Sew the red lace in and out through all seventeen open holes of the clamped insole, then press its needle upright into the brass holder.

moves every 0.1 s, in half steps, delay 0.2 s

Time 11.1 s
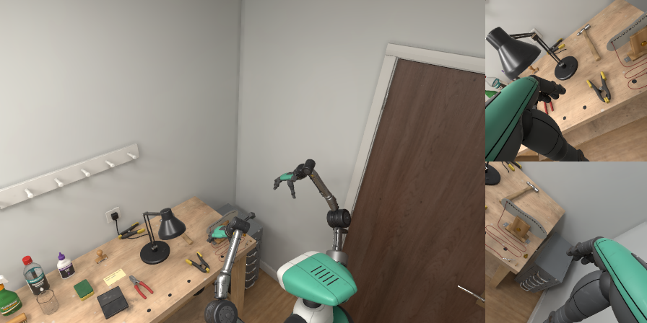C531 R560736573500600500423500564096t515488623i521606624m504606625r487607622l472604602e628755545 L483759500500600499577500436096t515512623i521394624m504394625r487393622l472396602e486748409

hold
R501496498 L501496498
R502488499e498494501 L502488499e496500507
R503476497e496486501 L502476499e495498511
R503468497e498474499 L503468497e495488509
R503462497502500501500e501466498 L503462497e500480506
R503454497e499458496 L502454499502500501500e504470507
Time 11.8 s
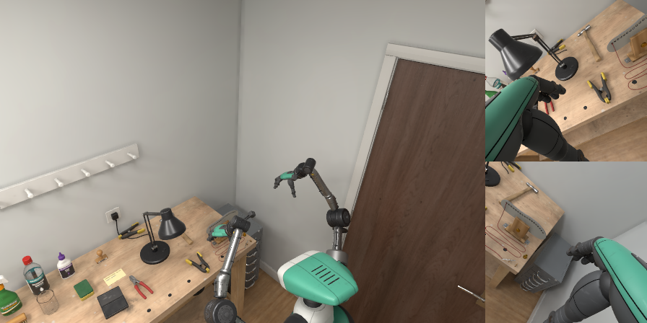C531 R560733573500600501423499564096t515488623i521606624m504606625r487607622l472604602e627753545 L484756500500600500577500436096t515512623i521394624m504394625r487393622l472396602e485748411

R502448499e493454494 L502448499e506470510
R500448500e492450492 L501448498e508468510
R500456500e498456493 L500456500e507466506
R500462500e502460494 L498462499e505468503
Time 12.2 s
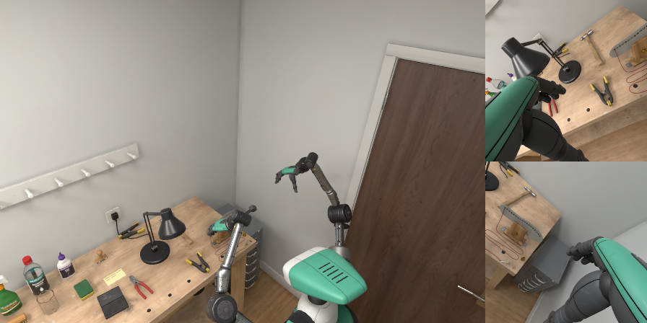C531 R561722572499600501423499564096t515488623i521606624m504606625r487607622l472604602e626742543 L484745499500600500576501436096t515512623i521394624m504394625r487393622l472396602e486741413

R500460500e502458494 L500460500499500502500e507466504
R500456500e500456494 L500458500e507466504
R500458500e502458494 L500460500e507464504
R500462500e503460497 L500462500e506466502
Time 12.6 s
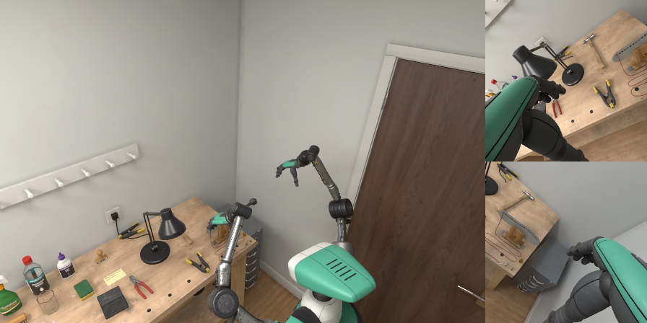C531 R561714572499600501423499564096t515488623i521606624m504606625r487607622l472604602e626733542 L484736499499600500576501436096t515512623i521394624m504394625r487393622l472396602e488734414

R500460500e501458496 L500460500e507464504
R498458499e502456494 L499458502e507462504
R498456499e500454494 L499458502e507462504
R499458502e499456496 L500458500e505464503
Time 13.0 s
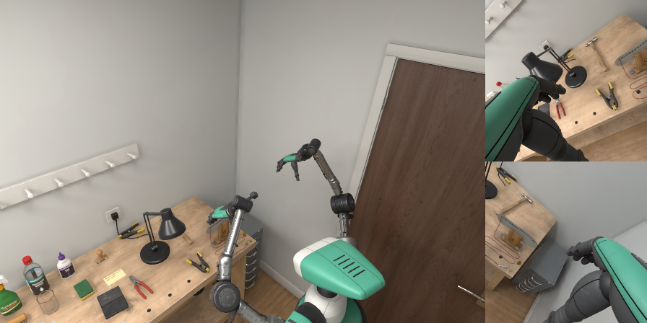C531 R561706573499600501423499564096t515488623i521606624m504606625r487607622l472604602e626726541 L484729499499600500577501436096t515512623i521394624m504394625r487393622l472396602e489728414

R499456502e499456496 L500456500e505462503
R500456500e499454496 L498456499e507462504
R500458500e499456496 L498456499e505464503
R500462500e499460498 L498462499e505466505
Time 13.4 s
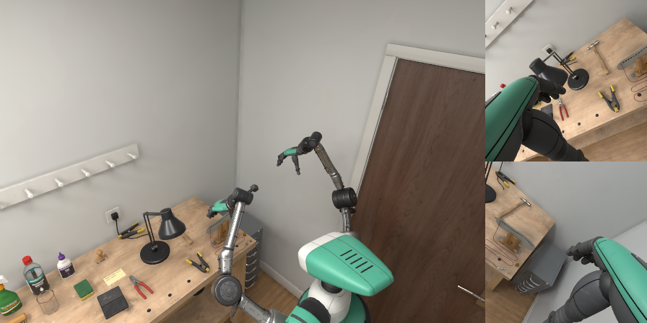C531 R560696573499600501423499564096t515488623i521606624m504606625r487607622l472604602e626714539 L484719500499600500577501436096t515512623i521394624m504394625r487393622l472396602e491718415

R498462499e499460498 L500464500e503466505
R498464501e501460498 L500464500e503466505
R499462502e501458498 L500462500499500498500e503466505
R500460500498500499500e499458498 L499460502e503464505
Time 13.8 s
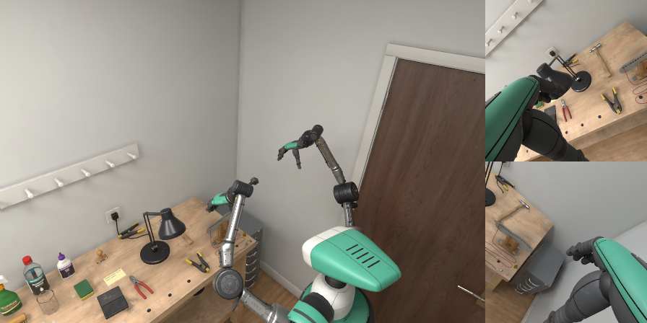C531 R560689573499600501423499564096t515488623i521606624m504606625r487607622l472604602e626708539 L484711499499600500577501436096t515512623i521394624m504394625r487393622l472396602e491713416

R498458499e498456499 L499458502500500500500e502464507
R498456499e498454499 L500456500e500464506
R499456502e500456500 L498456499e500464506
R499456502e498456499 L498458499e502464509
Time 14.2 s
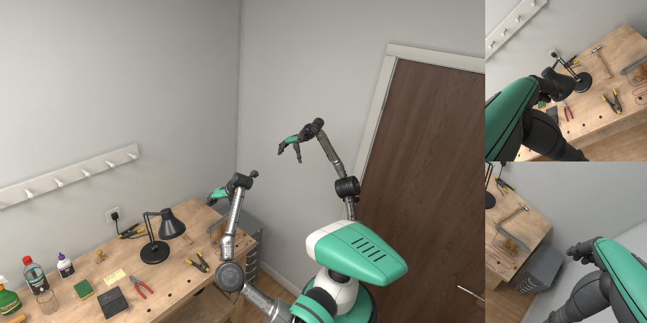C531 R560681573500600500423499564096t515488623i521606624m504606625r487607622l472604602e625700538 L484703500500600500577500436096t515512623i521394624m504394625r487393622l472396602e492706417

R500458500e498458499 L500458500e502468509
R500464500e499464502 L499464502e499474510
R500472500e505470505 L500472500e496478507
R499480502e503480505 L500482500e495488509
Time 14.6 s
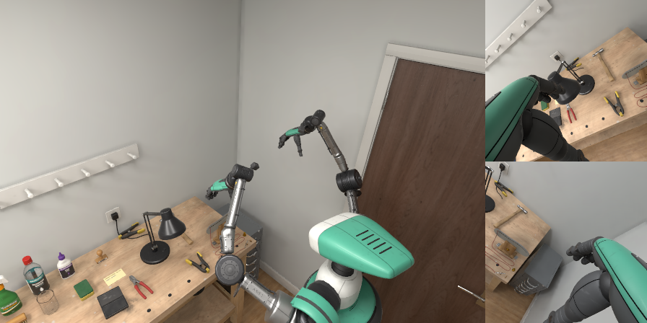C531 R560671573500600500423499564096t515488623i521606624m504606625r487607622l472604602e625689538 L484693500500600500577500436096t515512623i521394624m504394625r487393622l472396602e492697419

R500490500 Le498500508
hold
hold
L500496500
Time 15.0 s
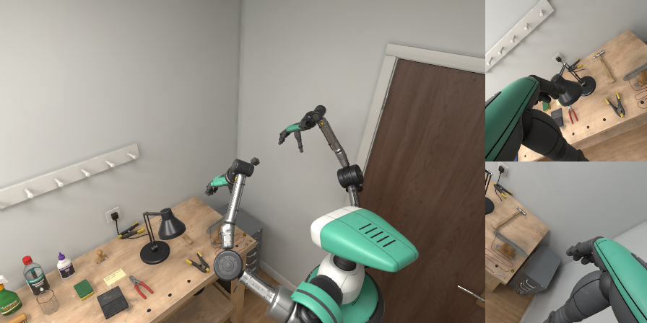C531 R560667573500600500423499564096t515488623i521606624m504606625r487607622l472604602e626686539 L483690500500600500577500436096t515512623i521394624m504394625r487393622l472396602e491697420

hold
hold
Lm500503500
Li498500500m500520498r500513502l500503502
Li496500500m500547483r500540494l502524507
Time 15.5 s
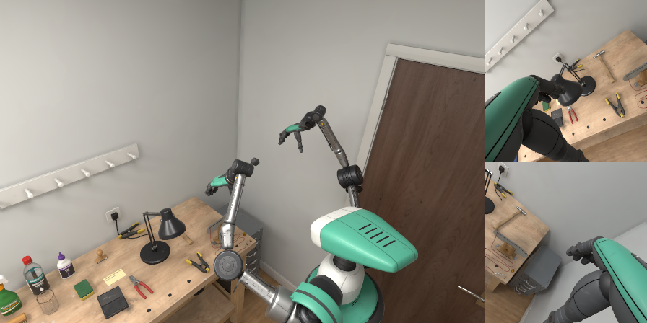C531 R560667573500600500423499564096t515488623i521606624m504606625r487607622l472604602e626686539 L483690500500600500577500436096t515512623i521394624m504394625r487393622l472396602e492696420

Li495500500m502555459r502560468l506556494
Lm502537455r503549450l507560465
Li498500500m502513469r503522455l504535454
Ll501507468
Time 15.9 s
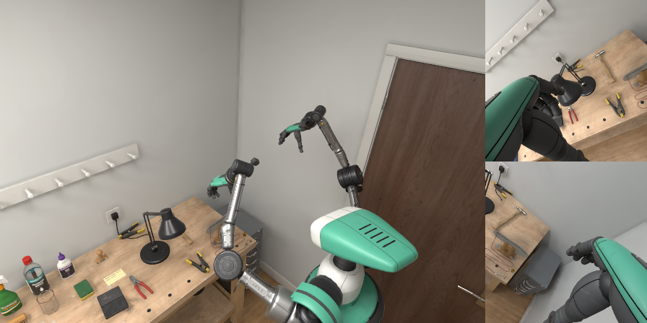C531 R560667573500600500423499564096t515488623i521606624m504606625r487607622l472604602e625686539 L483690500500600500577500436079t515512623i517394624m504443606r487438612l474427609e492696420

Ll500499487
Lr500500497
Rm500497500 Ll501500497
Ri498500500m500480498r500487501l500497502
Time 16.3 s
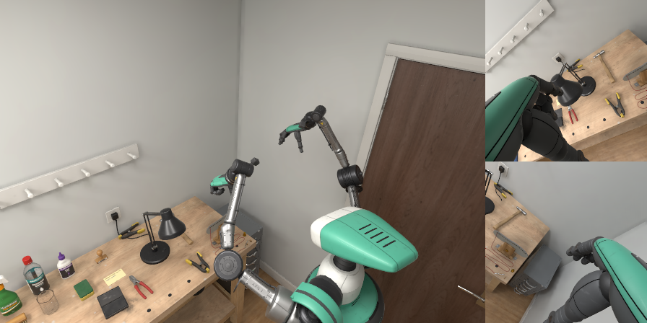C531 R560667573500600500423499564096t515488623i521606624m504606625r487607622l472604602e625686539 L483690500500600500577500436072t515512623i515395624m506456575r490460567l478461562e492696420

Ri496500500m501453483r500460494l502476507
Ri495500500m502445459r502440468l506444494
Rm502463455r503451451l507440465
Ri498500500m501486469r503478455l504465454
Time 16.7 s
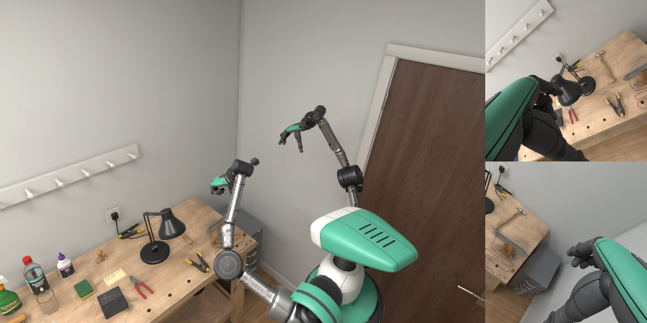C531 R560667573500600500423499564084t515488623i518605624m505568615r487576619l473587609e625686539 L483690500500600500577500436072t515512623i515394624m506456575r490460566l479461560e492696420

Rl501493468
Rl500501487
Rr500500498
Rr500500499l501500497 L500502500
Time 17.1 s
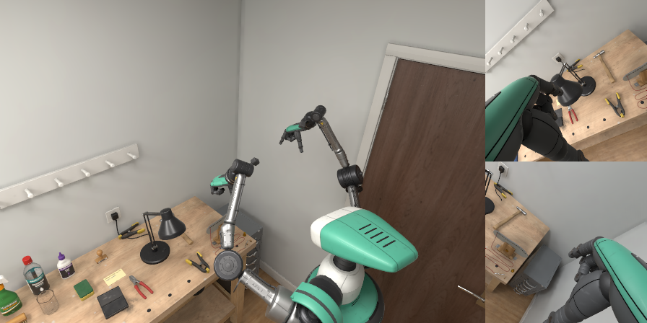C531 R560667573500600500423499564071t515488623i515605624m506543575r490540568l478539563e625686539 L483690500500600500577500436072t515512623i515394624m506456575r490460566l479461560e492696420

L498512499499500498500
L494530500497502495500
L488550499496504493500
L486570498494506490500e481554495
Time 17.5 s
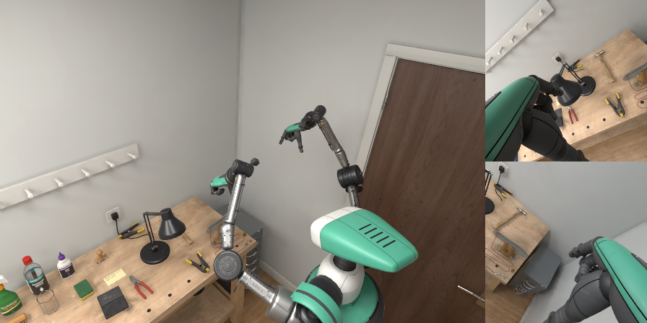C531 R560667573500600500423499564072t515488623i515606624m506543575r490540567l479539560e625686539 L483691500500600499577500436072t515512623i515394624m506456575r490460566l479461560e491697420

L485588496495506488500e479568494
L487606494493506488500e479580486
L491620487492506485500e479584478
L497630481490508483500e483592471
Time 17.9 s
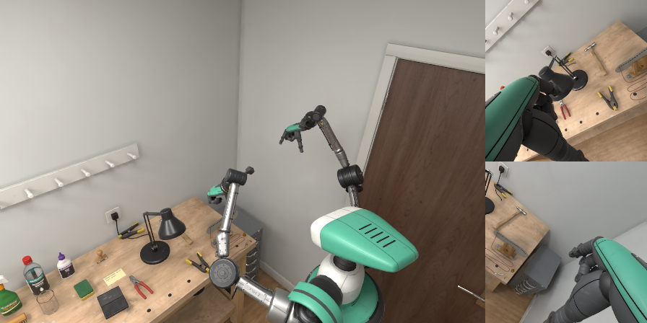C531 R560667573499600500423499564072t515488623i515606624m506543575r490540567l479539560e626686539 L481705500507600496574492433072t515512623i515394624m506456575r490460566l479461560e488707419

L503636472490508483500e488596461
L510646463491508481500e495606457
L518640457491506481500e501600449
L526640451490506483500e509596444
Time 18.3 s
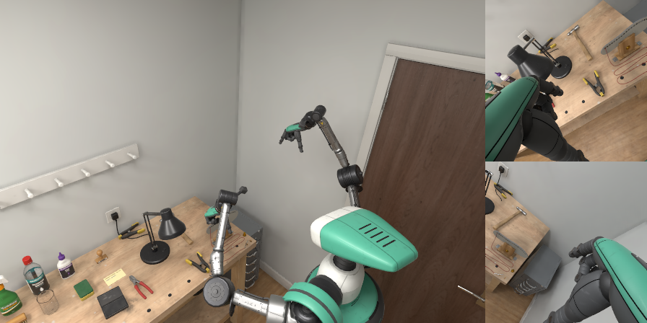C531 R560667573500600500423499564072t515488623i515606624m506543575r490540567l479539560e626686539 L481732496517598489569480430072t515512623i515394624m506456575r490460566l479461560e484726413

L536634445490506483500e516592442
L541622441490506483500e521582439
L546612438490506485500e524572436
L548598436490506485500e527560439
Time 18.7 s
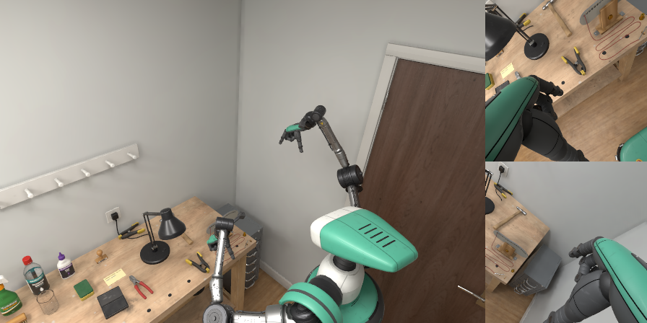C531 R560667573500600500423499564072t515488623i515606624m506543575r490540567l479539560e626686539 L486760485529594482562467429072t515512623i515394624m506456575r490460566l479461560e486746401

L549584441491506487500e528550443
L546570446492506490500e526538449
L542558453492504490500e523530454
L536544460494504492500e520522464
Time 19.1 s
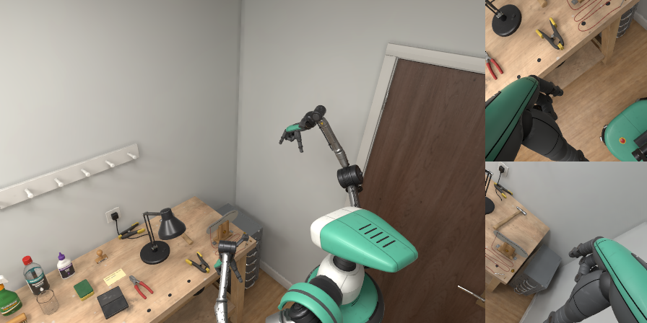C531 R560667573500600500423499564072t515488623i515606624m506543575r490540567l479539560e625686539 L497781472538589475555456429072t515512623i515394624m506456575r490460566l479461560e491760388

L527530470495502495500e516516473
L515518481497502497500
L508508492
hold
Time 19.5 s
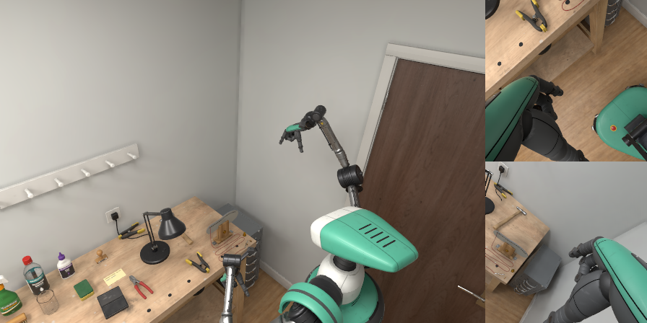C531 R560667573500600500423499564072t515488623i515606624m506543575r490540567l479539560e626686539 L504791464541586470551451429072t515512623i515394624m506456575r490460566l479461560e495765380

hold
hold
R498500499
R492504498
R484512498496500501500
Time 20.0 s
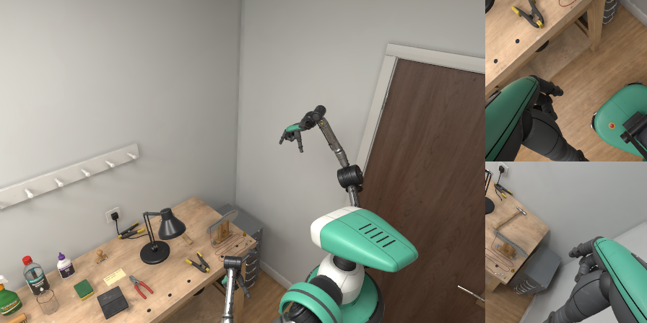C531 R560667573500600500423499564072t515488623i515606624m506543575r490540567l479539560e625686539 L505792463542585469550450430072t515512623i515394624m506456575r490460566l479461560e496765379

R472522497493498504500
R460532493490498508500
R449540490485498508500
R440550486481496509500
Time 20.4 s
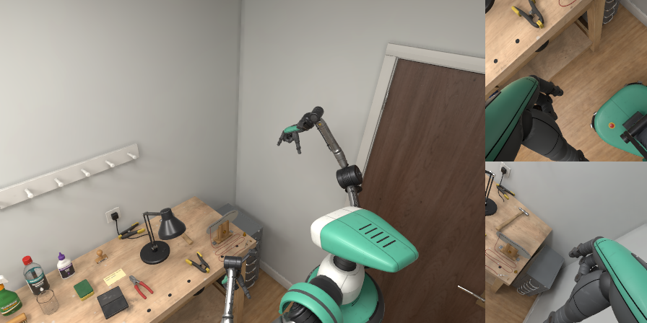C531 R555670572498600497423500563072t515488623i515606624m506543575r490540567l479539560e624688540 L505792463542585469550450430072t515512623i515394624m506456575r490460566l479461560e496765379

R433560480478496511500
R427570472472498511500e490534514
R423578463466498511500e490538514
R419586453459498512500e490544514
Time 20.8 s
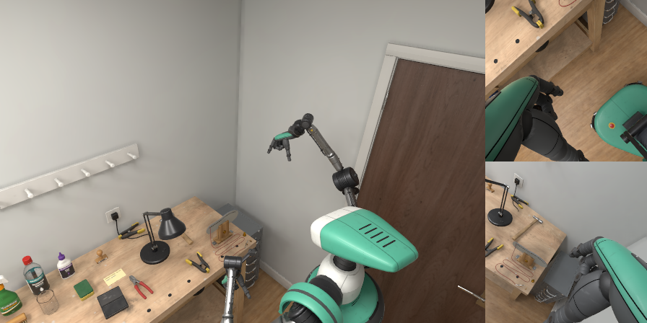C531 R544680569492599485421503561072t515488623i515606624m506543575r490540567l479539560e622693542 L505792463542585469550450430072t515512623i515394624m506456575r490460566l479461560e496765379

R420592445453502512500
R422598435445504512500
R427600424437506510500
R434602416428510505500
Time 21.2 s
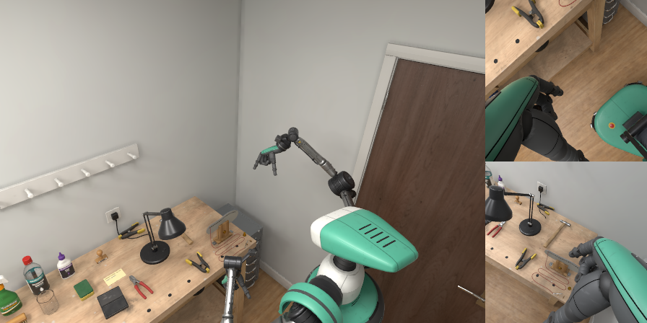C531 R525699557484588455420516558072t515488623i515606624m506543575r490540567l479539560e619705546 L505792463542585469550450430072t515512623i515394624m506456575r490460566l479461560e496765379

R442600410421514501500e502568509
R448596407414518495500e507568506
R457590406408520489500
R467588408401524483500
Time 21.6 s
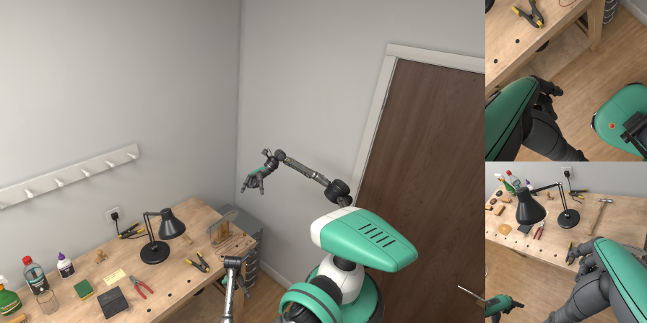C531 R513717540478559423423538551072t515488623i515606624m506543575r490540567l479539560e619716548 L505792463542585469550450430072t515512623i515394624m506456575r490460566l479461560e496765379

R475584415395528476500
R483582425389532466500
R487584434385534458500
R492586444379538449500
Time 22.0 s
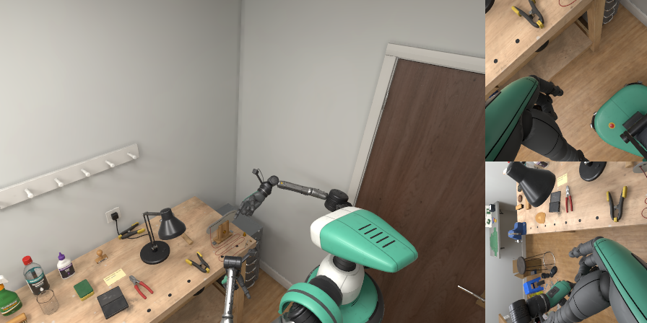C531 R504734519464493407439577518072t515488623i515606624m506543575r490540567l479539560e622735547 L505792463542585469550450430072t515512623i515394624m506456575r490460566l479461560e496765379

R493584459370542438500
R492578477365544432500e536564475
R489570495366546430500e532556473
R487560511369548433500e523544477
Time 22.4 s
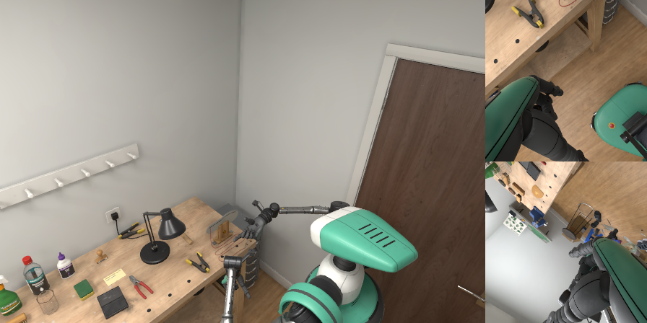C531 R501750511429447454469583453072t515488623i515606624m506543575r490540567l479539560e629749543 L505792463542585469550450430072t515512623i515394624m506456575r490460566l479461560e496765379

R486548527373552441500e517534482
R487538542381556449500
R491532549390556456500
R501530548399554460500e499520487
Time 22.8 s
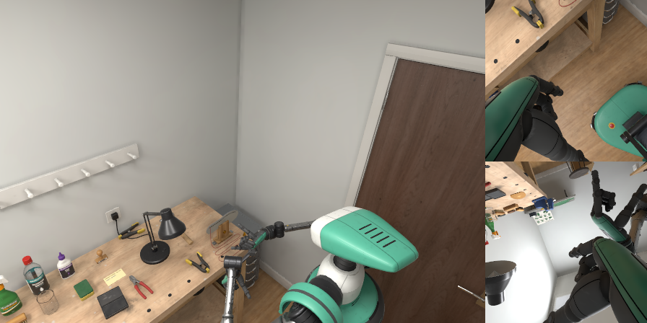C531 R497763517406477525469526408072t515488623i515606624m506543575r490540567l479539560e633757538 L505792463542585469550450430072t515512623i515394624m506456575r490460566l479461560e496765379

R512534539405554462500e499516489
R524536527408554465500e497516489
R532544511410552465500
R542546499416550465500
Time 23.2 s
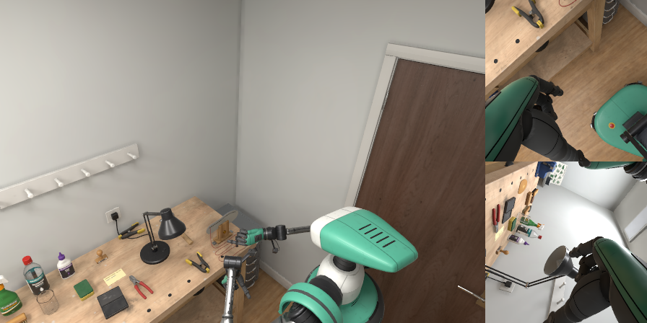C531 R499772527424535555436477427072t515488623i515606624m506543575r490540567l479539560e633761536 L505792463542585469550450430072t515512623i515394624m506456575r490460566l479461560e496765379

R549546488423548465500
R553542481428546466500
R555536473434544468500
R558532468439542467500e498508493
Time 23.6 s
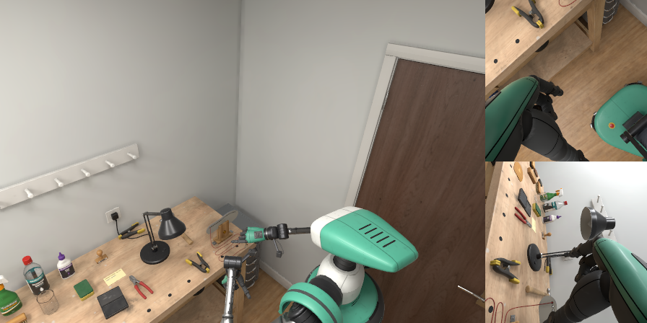C531 R508782526453576544412465467072t515488623i515606624m506543575r490540567l479539560e633764534 L505792463542585469550450430072t515512623i515394624m506456575r490460566l479461560e496765379

R559528466447540467500
R557520466453536469500
R554516467459532468500
R554512469465530470500
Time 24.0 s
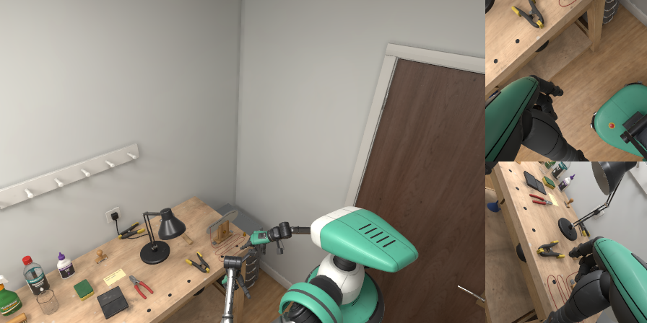C531 R522791518486598511402484513072t515488623i515606624m506543575r490540567l479539560e633767531 L505792463542585469550450430072t515512623i515394624m506456575r490460566l479461560e496765379

R549508472472526474500
R544504475477522477500e498512491
R539502479481518478500
R532502482484516481500
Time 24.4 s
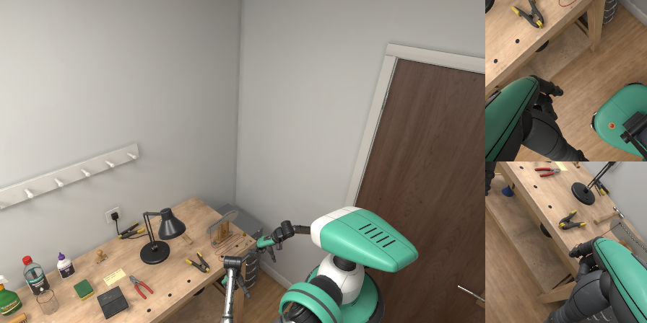C531 R534793511505599487406509533072t515488623i515606624m506543575r490540567l479539560e634769530 L505792463542585469550450430072t515512623i515394624m506456575r490460566l479461560e496765379

R525500486488512484500
R519500491491510489500
R512498495496506493500
R507500496
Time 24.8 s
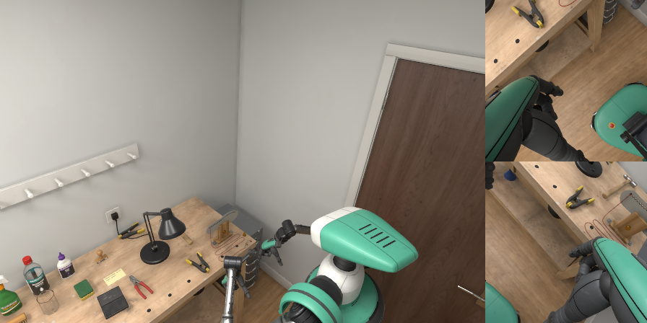C531 R541793507515596476412524541072t515488623i515606624m506543575r490540567l479539560e633770529 L505792463542585469550450430072t515512623i515394624m506456575r490460566l479461560e496765379

hold
hold
hold
B501499500
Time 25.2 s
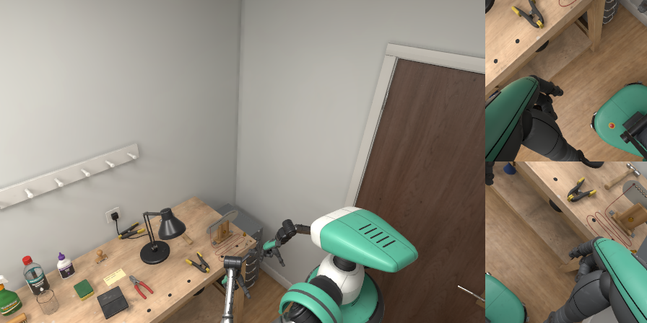C531 R542793506517595474413526543072t515488623i515606624m506543575r490540567l479539560e633770529 L505792463542585469550450430072t515512623i515394624m506456575r490460566l479461560e496765379

B504497499
B509494499
R499500504 B515491498
B520488498
R498502508498500499500 B524486497
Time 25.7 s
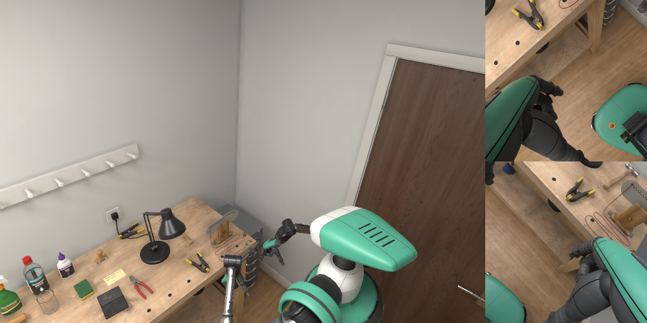C531 R542793508516595475414526543072t515488623i515606624m506543575r490540567l479539560e633770531 L505792465542586469550450429072t515512623i515394624m506456575r490460566l479461560e495765381

B528483497
R499500502 B532480496
B535478495
B538476495
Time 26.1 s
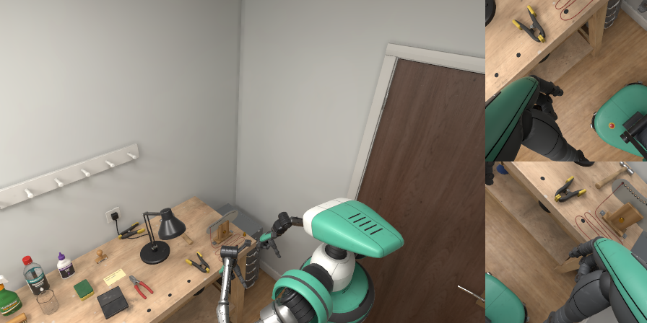C531 R538793521516595474414527543072t515488623i515606624m506543575r490540567l479539560e630770541 L501792478542585469549450429072t515512623i515394624m506456575r490460566l479461560e491765393

B541475495
B544473495
B545472494
B545472494
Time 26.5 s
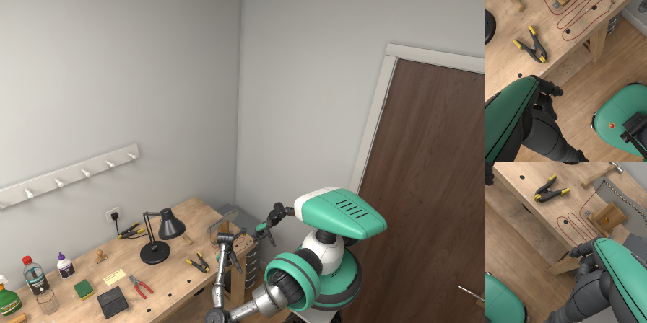C531 R533793542516595474415527545072t515488623i515606624m506543575r490540567l479539560e624770563 L495792500541585468548450428072t515512623i515394624m506456575r490460566l479461560e483765417

B545472494
B546472494
B545472495
B543473495
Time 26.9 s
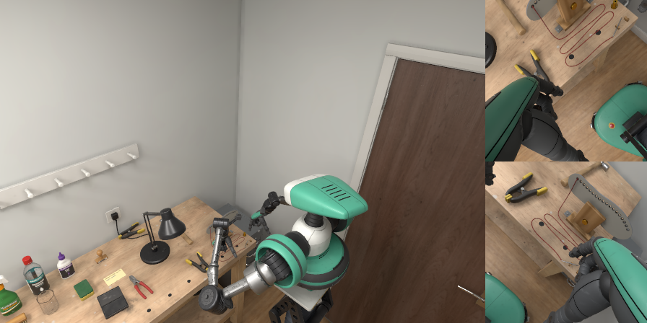C531 R528793565515595473415527546072t515488623i515606624m506543575r490540567l479539560e620770584 L489792523541585467547450427072t515512623i515394624m506456575r490460566l479461560e476765440

B541474495
B539476495
B536478495
B532480496
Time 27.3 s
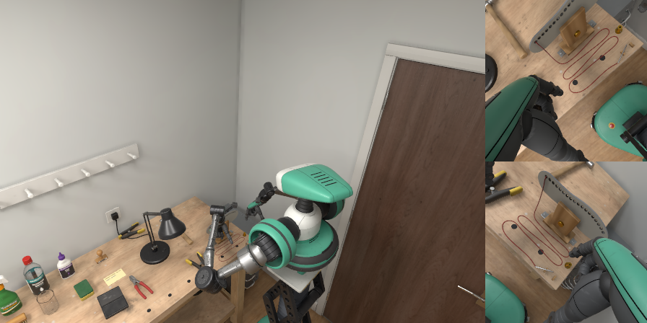C531 R523793585515595473416527547072t515488623i515606624m506543575r490540567l479539560e616770603 L484792544540585466546450427072t515512623i515394624m506456575r490460566l479461560e470765461

B529483496
B524485497
B520488497
B515491498
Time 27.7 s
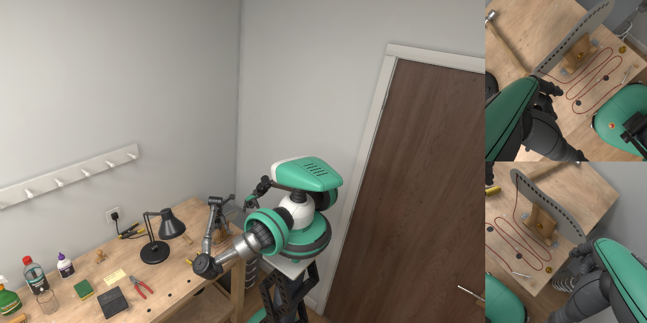C531 R521793598515595473417527548072t515488623i515606624m506543575r490540567l479539560e614770613 L481792558540585466545450426072t515512623i515394624m506456575r490460566l479461560e467765473

B510494499
B505497500
hold
hold
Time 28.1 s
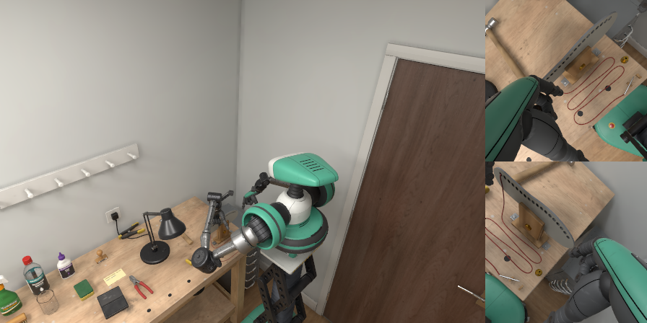C531 R519793605515595473417527549072t515488623i515606624m506543575r490540567l479539560e612770621 L480792565540585466545450426072t515512623i515394624m506456575r490460566l479461560e464765481

hold
hold
hold
R499504498501498502500t500501500i500499500 L501506502502498499500t500499500i500501500
